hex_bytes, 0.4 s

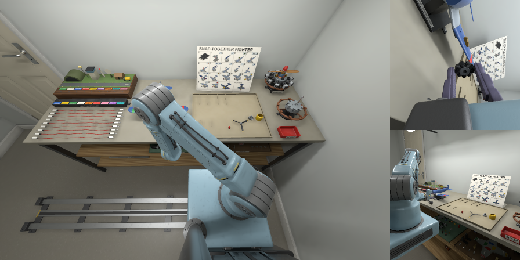R -127 655 437, -5 25 97, 14 -96 25, 33. Base. Camera 722, 0 85 53, 100 0 0

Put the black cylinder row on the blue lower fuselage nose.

C2C75A7305787D2693FFF800800800
